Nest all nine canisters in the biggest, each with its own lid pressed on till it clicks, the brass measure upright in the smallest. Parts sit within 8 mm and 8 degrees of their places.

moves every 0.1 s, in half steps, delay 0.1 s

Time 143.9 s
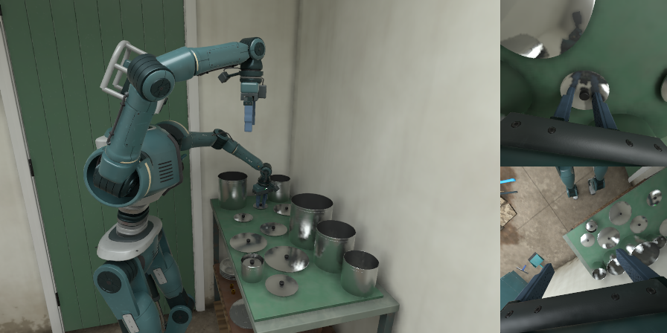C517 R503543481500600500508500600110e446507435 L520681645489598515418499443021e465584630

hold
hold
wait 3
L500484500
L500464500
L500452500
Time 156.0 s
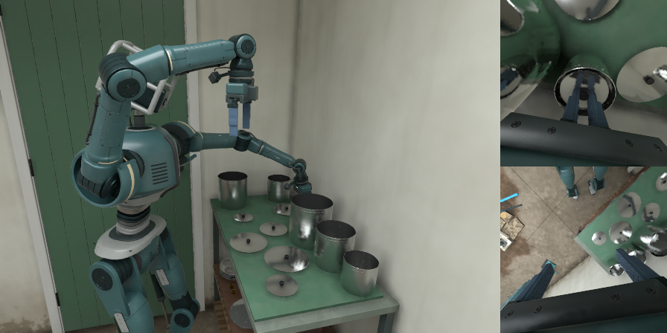C517 R496543464500600500526500597110e432507429 L572664600517599505474500597021e494581607

hold
hold
hold
L500484500
L497466500500500500511e497478510
L489452498500498500500e484466522
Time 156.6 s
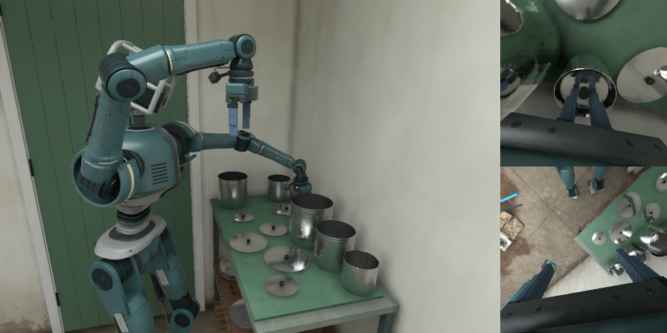C517 R496543464500600500526500597110e432507429 L572662600517599505474500597022e494579608

L475448496500496500500e476462535
L449460490500492500500
L425478483500486500500
L408500473500484500500
L406518462498482501500
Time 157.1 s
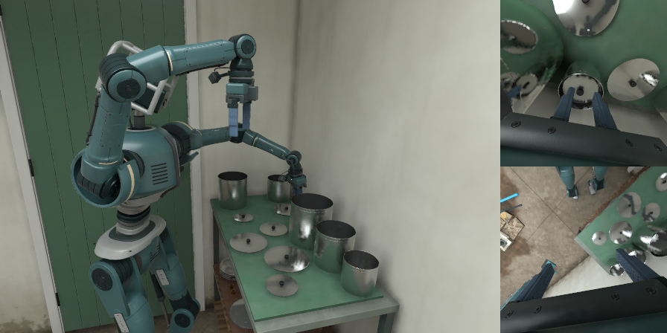C517 R496543464500600500526500597110e432507429 L558653597517598507466500594032e483572620

L405532451498482501500
L411538446498482501500
L418544438500482500500
L424546434500480500500
L433548428498482501500
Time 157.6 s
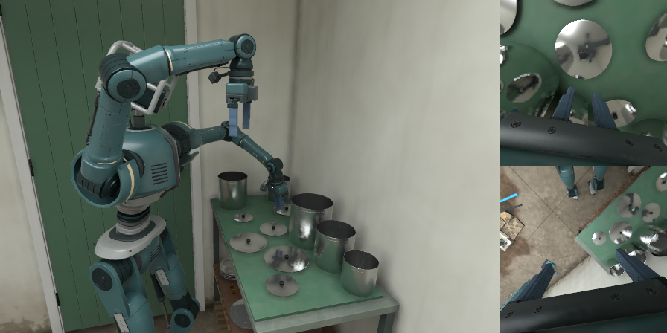C517 R496543464500600500526500597110e432507429 L535662583516598509451500587032e478574625

L442544431498484501500e531510475
L459536443501488502500
L473524460500492500500
L487512479
hold
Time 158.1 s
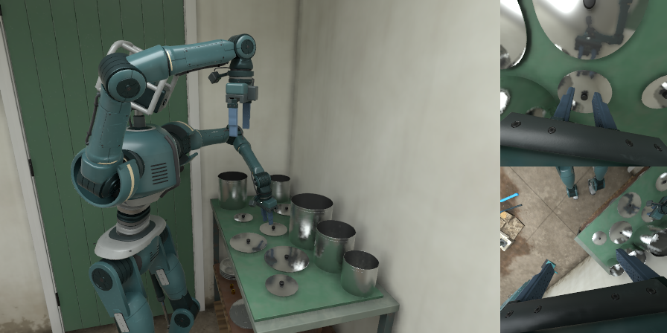C517 R496543463500600500526500597110e432507429 L525670571515598510443500582032e484576620

hold
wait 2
L500500500
B500500504
B500500517
B500500534
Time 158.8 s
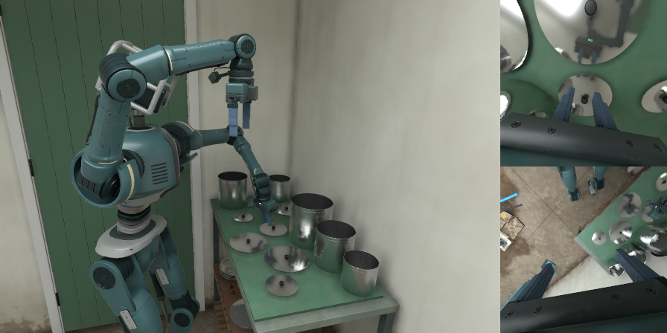C517 R497543465500600500524500597110e434507429 L524670572515598510442501581032e482576621

B500500550
B500500562
B500500568
B500500569
B500500562
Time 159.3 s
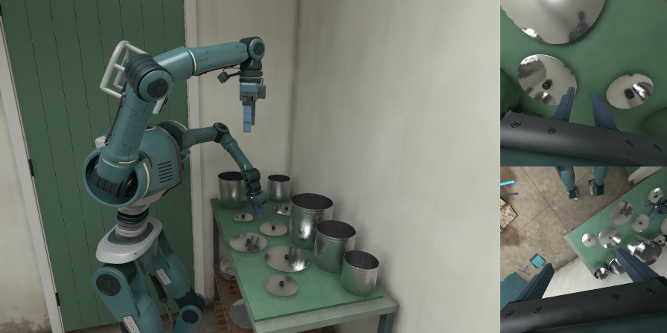C517 R504543484500600500505500600110e450507438 L510670594513598513427501569032e456576635

B500500552
B500500537
B500500519
hold
hold
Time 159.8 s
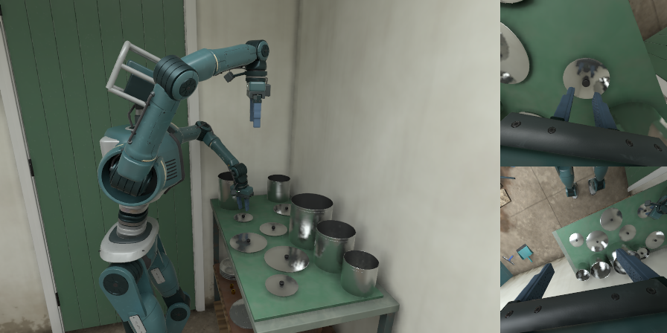C517 R507543498500600499491501600110e459507444 L497670608511598514418501558032e441576641

hold
hold
L500518503
L500536503
L500544503
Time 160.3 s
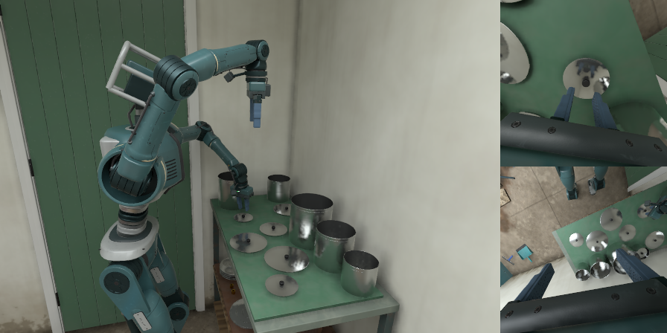C517 R507543498500600500491500600110e458507443 L498674608511598514419501558032e443577640

L498540501
L498534501
L500526500
L500514500
L500506500
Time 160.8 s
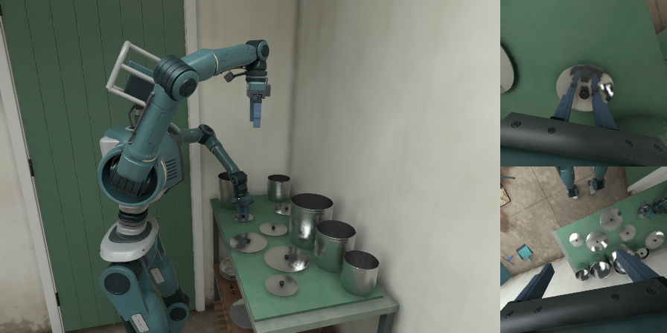C517 R507543498500600500491500600110e458507443 L497681609511598514419500558033e446580638

L500506500500500500468
hold
hold
hold
hold
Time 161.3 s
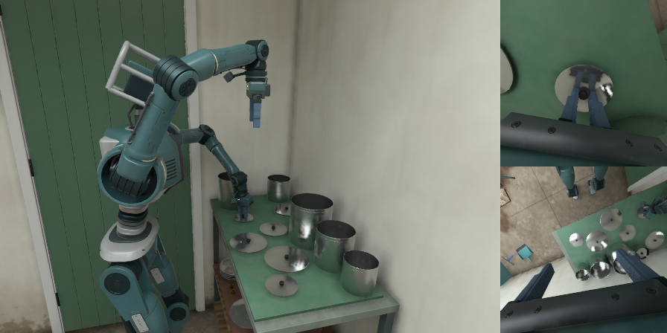C517 R507543498500600500491500600110e458507443 L497681609511598515419500558016e446581638

hold
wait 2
L500484500
L501458502
L505426506
L509404513500502500500
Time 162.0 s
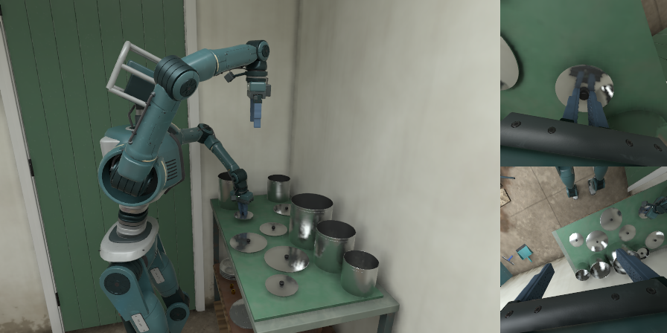C517 R507543498500600500491500600110e458507443 L498671610511598515419501558015e442578640

Re499500498 L517396520500504500500e465462513
L524396530498506501500e468464511
L531404542498510501500
L533410552500512500500
L537418565502512499500
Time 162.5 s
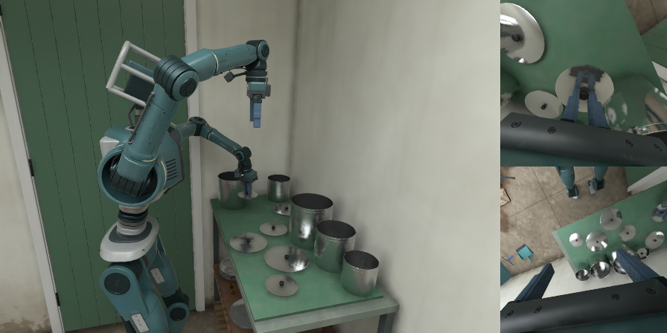C517 R507543498500600500491500600110e458507443 L505645620512598513423501564015e434570643

L537428575500514500500
L537440585500516500500
L533450592502518499500
L523462600502518499500
L517472604502518499500
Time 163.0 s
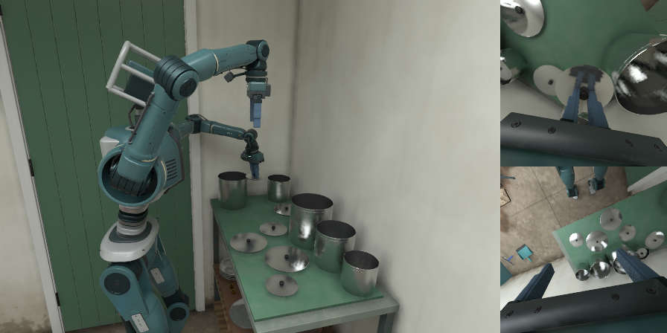C517 R507543498500600500491500600110e458507443 L513632640514598511432501574015e432568644

L508482606502518499500e500496500
L500492599502518499500e500498500
L495498578503514500500e502496499
L493504552503508500500e500502500
L499502526502504499500
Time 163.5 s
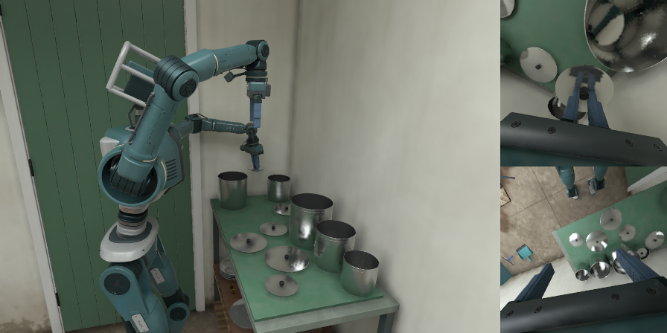C517 R507543498500600500491500600110e458507443 L514630663515598510443500582016e432568644

L499504508500502500500
hold
hold
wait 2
B500500496
B499502486
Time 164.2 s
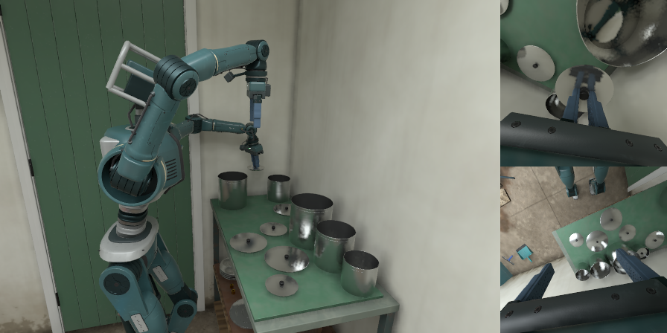C517 R507543498500600500491500600110e458507443 L514631663515598510443501582015e432568644

B498505472
B497508457
B496509444
B496511433
B495512427
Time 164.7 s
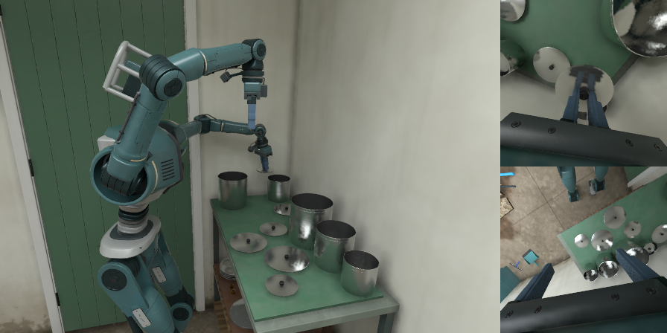C517 R502543485500600500508500600110e445507439 L536631647517598507458501591015e452568641

B495512424
B495512425
B496512429
B496511435
B497509445
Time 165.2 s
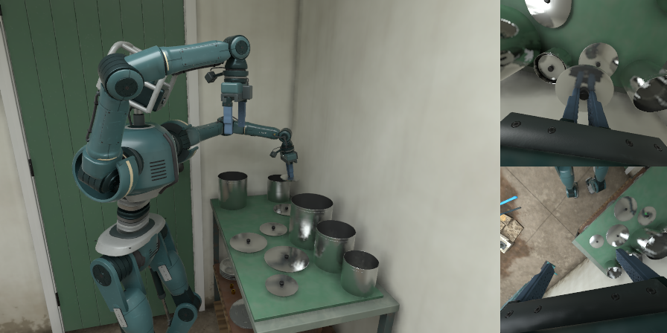C517 R489543466500600500533500594110e422507437 L564631614518598503483500598015e482568630

B497507457
B498504472
B499502487
hold
hold
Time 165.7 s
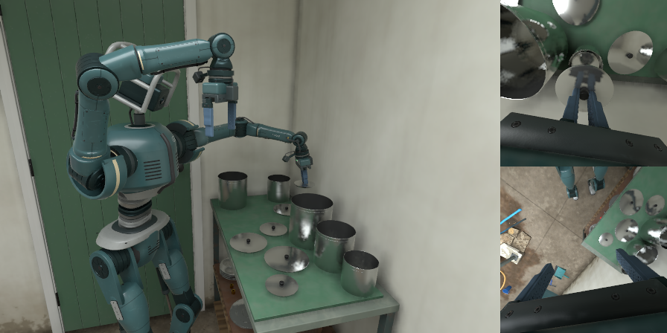C517 R483543461500600500542500591110e414507438 L572631601518598501492500600015e491568625

hold
hold
L500518500
L502540499
L502566496
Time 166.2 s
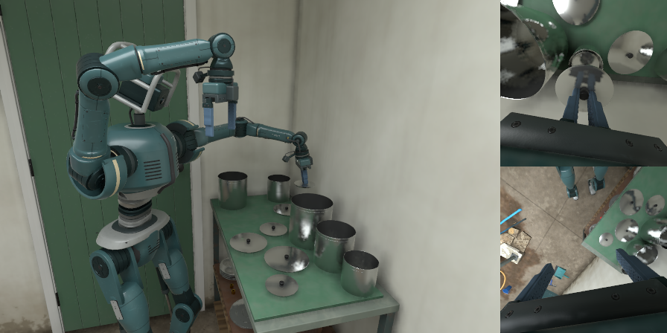C517 R484543461500600500542500591110e414507438 L572633601518598501492501600015e491569624

L502582496
L502586496
L502580499
L502560499
L502540499
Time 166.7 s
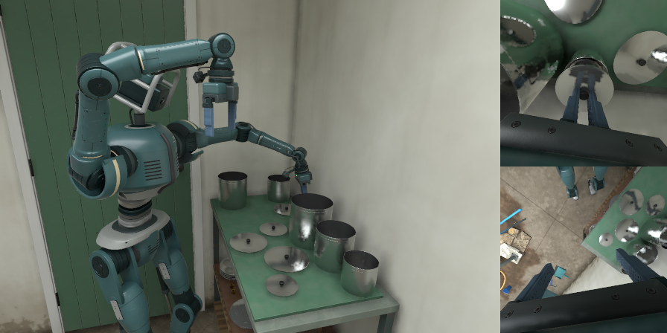C517 R484543461500600499542500591110e414507438 L572653600518598501492501600015e495574621

L500518497
L499506498
hold
hold
L500504503502500499500
L501510504
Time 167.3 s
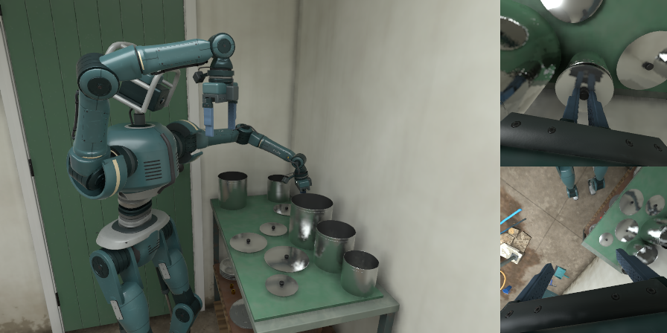C517 R484543461500600500542500591110e414507438 L572657600518598501492500600015e495575620

L501516504
L501516502
L500518500
L500518500
L498522501
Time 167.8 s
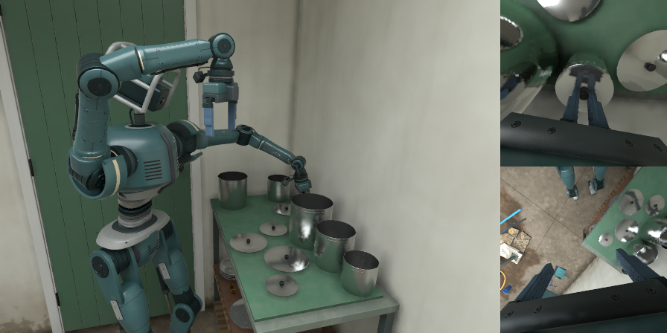C517 R483543461500600500542500591110e414507438 L572660601519598502492500600016e496576619

L498532501
L498536501501500502500
L498540501
L498540501
hold
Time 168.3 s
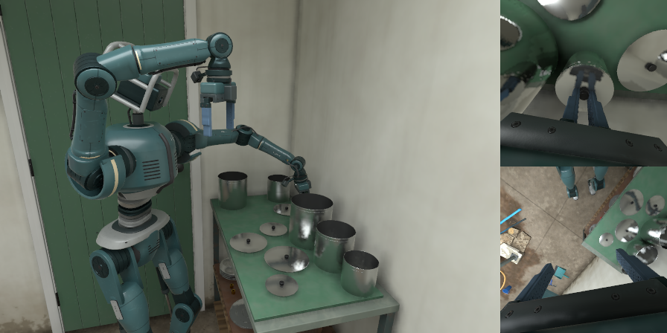C517 R482542461500600500542500591110e414507438 L572661601520598502491500600016e496577619

hold
L498518501
L498494501
Re500500500 L498454501e491476511
L497412500
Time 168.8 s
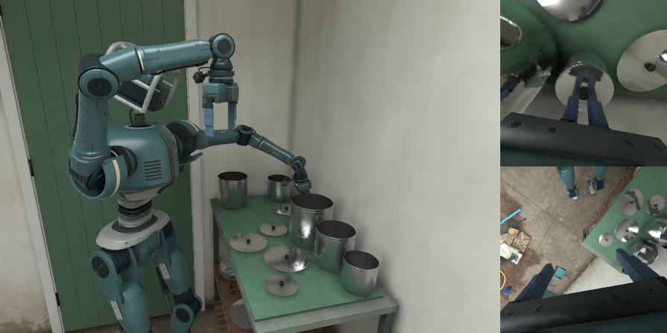C517 R484543461500600499542501591110e415507438 L572658601518598502492499600016e495575620

L498384497
L497382500
L498384501
L496386501498500501500
L486386495
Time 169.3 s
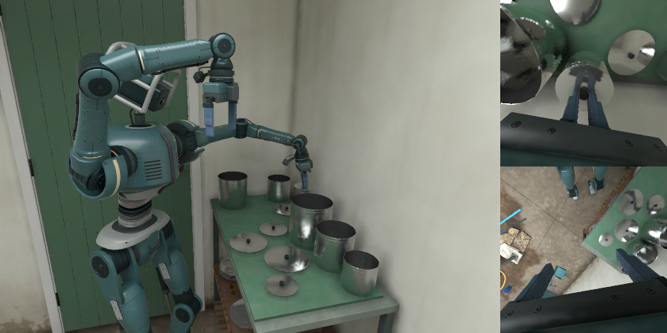C517 R484543461500600499542501591110e415507438 L571626601518598502491500600015e491568625

L475392493
L461404491
L446420487
L431448483
L424474481
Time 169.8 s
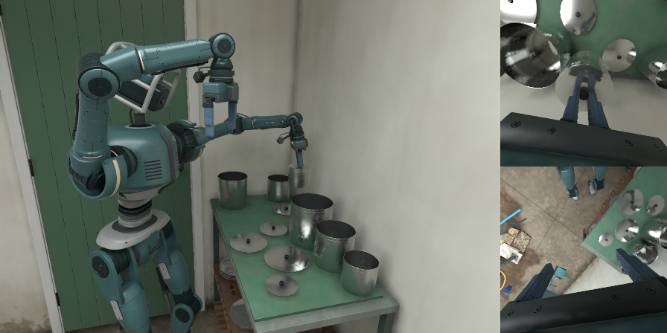C517 R484543461500600500542500591110e415507438 L558606598519598502491500600016e484566630

L434496484
L453508490
L475508493
hold
hold
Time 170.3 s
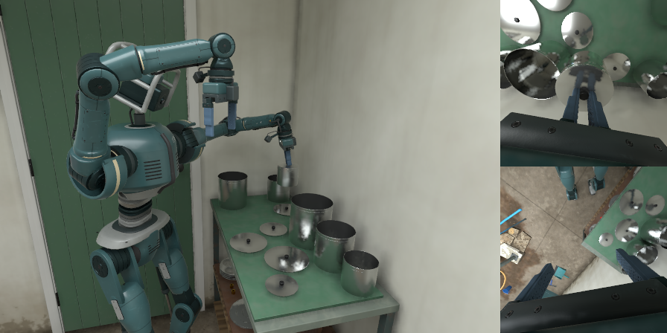C517 R484543461500600500542500591110e415507438 L550606596518598502491500600016e478569635

hold
B502498496
B508491484
B517482468
L500498493500500500500 B523475455
B525472451
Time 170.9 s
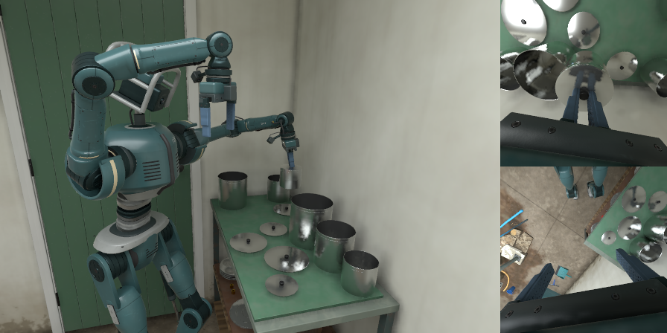C517 R482542451500600499547501588110e410507429 L556607582518598500497500600016e489569621

B523474455
B517482467
B508491483
B507494487
B515489475
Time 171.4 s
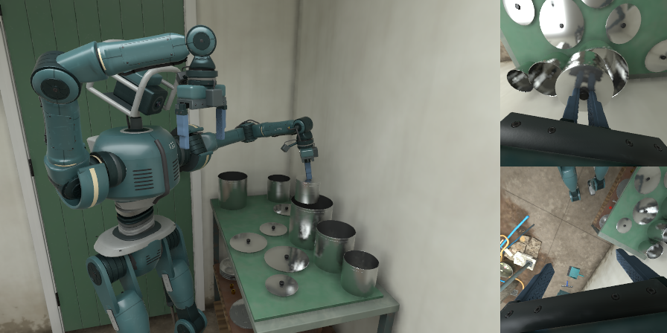C517 R476543427500600500557500582110e403507417 L565607549518598498509500600016e502569599

B527480457
B534475447
B532476450
B523482463
B511492483
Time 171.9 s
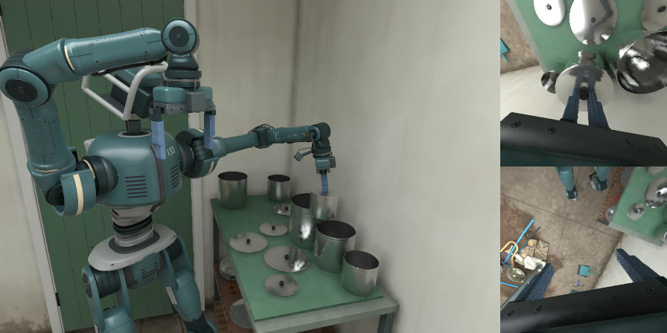C517 R468543399500600500570500571110e395507401 L576607504518598496525500597016e521569566

hold
hold
L501498502
hold
hold
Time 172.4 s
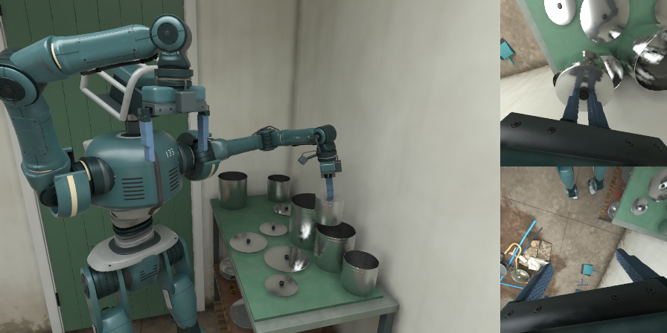C517 R467543399500600500570500571110e394507401 L576607504518598495526500597016e522569565

hold
hold
hold
hold
L513498488500498500500
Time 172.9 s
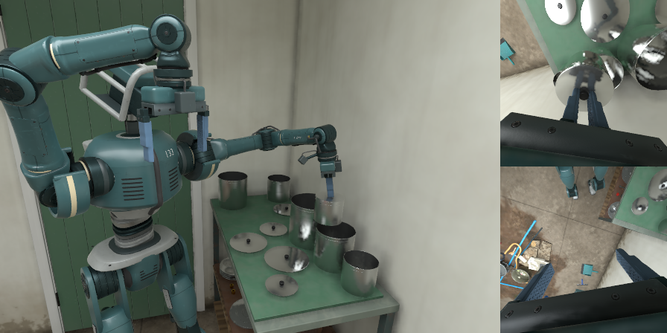C517 R467543399500600500570500571110e394507401 L576607504518598495526500597016e522569565

L531500475500494500500
L551504455500490500500
L565510443500488500500
L571520438500486500500
L572530440500486500500
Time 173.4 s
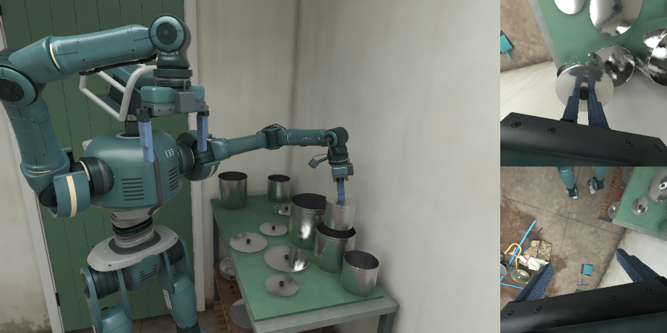C517 R467543399500600500570500571110e394507401 L589609492517598497517500599016e530564550

L566546444500488500500
L555560453499490498500
L536572468500492497500
L523572484e509516469
L510558493500498500500
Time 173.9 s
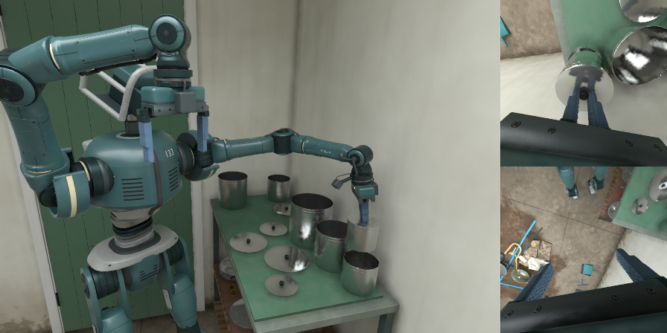C517 R467543399500600500570500571110e394507401 L601625482518598498509500600016e536567533

L503536498
L500518500
hold
L498498501
L498498501
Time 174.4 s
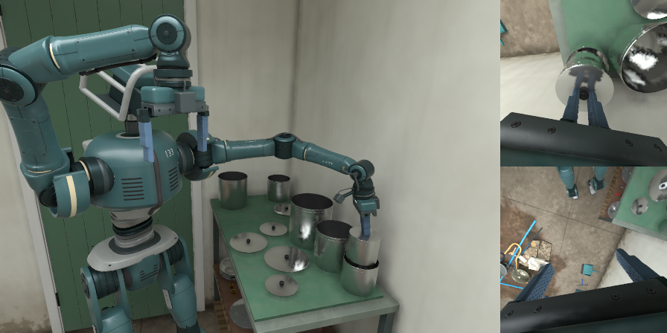C517 R467543399500600500570500571110e394507401 L601631481518598498509500600015e536568532

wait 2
L500508503500500497500
L501520504
L501538504
L500552500
L499570498
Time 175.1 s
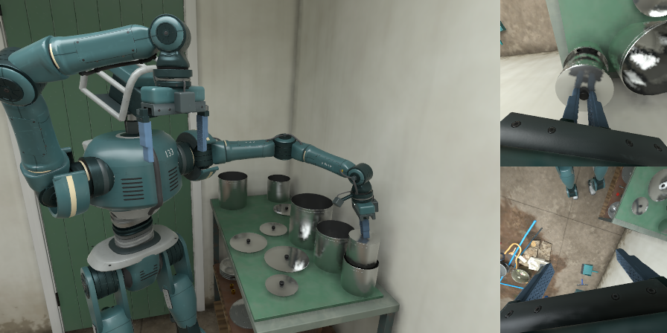C517 R467543399500600500570500571110e394507401 L602638482519598498509500600015e536571533

L500578500
L500580500
L499572498
L499552498
L500532500500500497510
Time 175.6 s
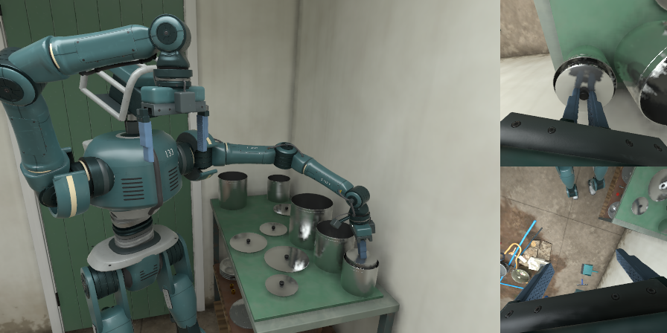C517 R467543399500600500570500571110e394507401 L601657482519598498509500600016e537579529

L500514500500500497506
L498504501500500500500
hold
hold
hold
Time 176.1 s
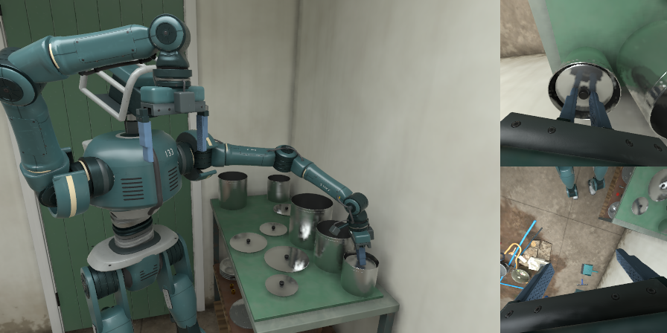C517 R467543399500600500570500571110e394507401 L601659482519598498509500600022e536580529

L500484500
L497470500
L487460499
L473462500500498500511
L446476497501496502500
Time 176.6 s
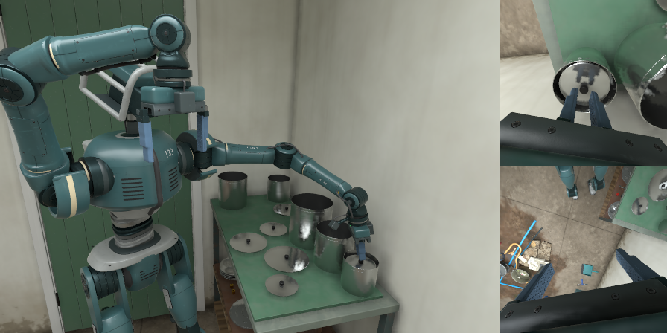C517 R467543399500600500570500571110e394507401 L598651482520598498508500600031e536576533

Re501500502 L420492496501494502500e488480548
L405508495501492502500e487486549
L399518494500492500500e487496544
L396528494500492503500e488504538
L398534495500492503500e491504529
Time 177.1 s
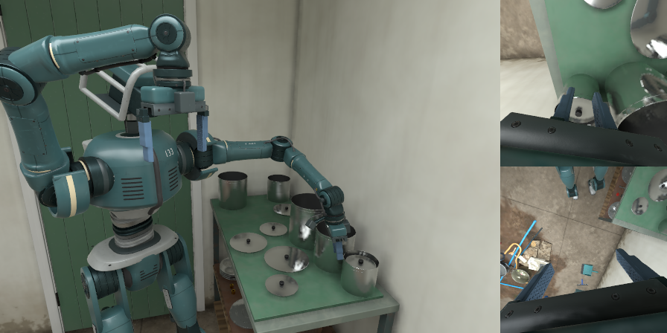C517 R467543399500600500570500571110e394507401 L572655481519598500501500600033e533574544

L399536494501492502500
L401536493500492500500
L399538494500492503500
L400540496500492503500
L405540495501494502500
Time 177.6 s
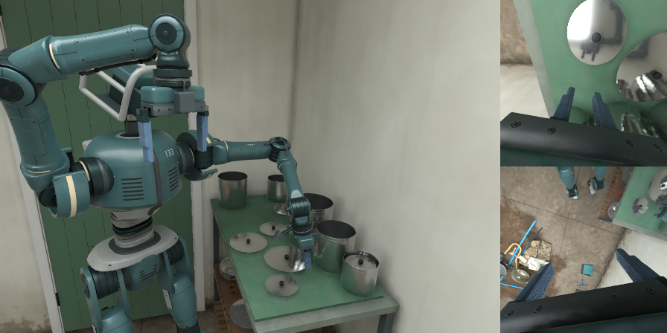C517 R467543399500600500570500571110e394507401 L549663480519598501495500600033e532576547

L412540495500494500500
L433530497
L453520497500496503500
L477510499
hold
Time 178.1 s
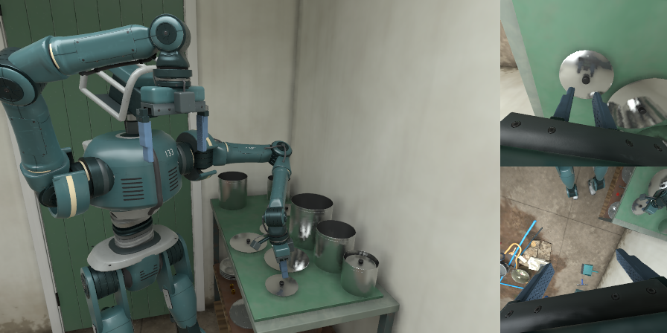C517 R467543399500600500570500571110e394507401 L534670479518598501491500600033e533580544

L500500500
hold
L500502500
L502518499
L500536500
L500544500
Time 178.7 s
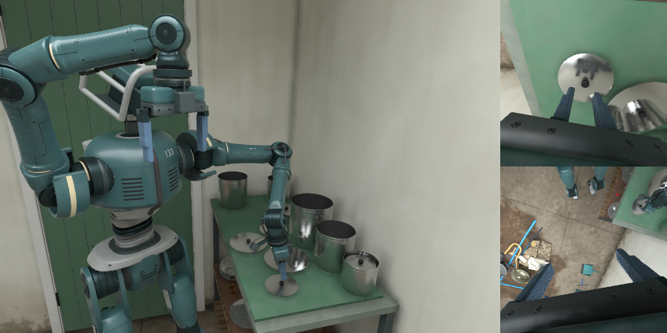C517 R467543399500600500570500571110e394507401 L534674479517598501491500600033e533581543

L500542500e506510481
L500532500
L502524499
L500514500
hold
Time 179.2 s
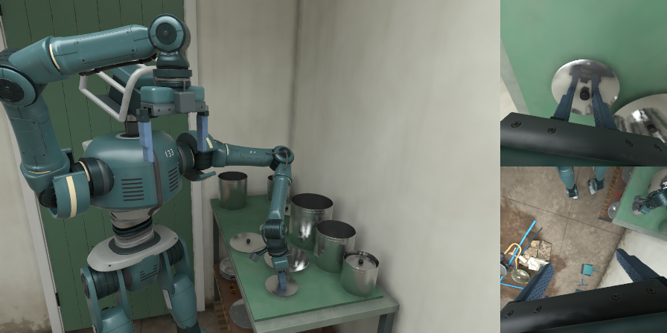C517 R467543399500600500570500571110e394507401 L534681479518598501491500600033e534583539

L500506500500500500467
hold
L500506500
hold
hold
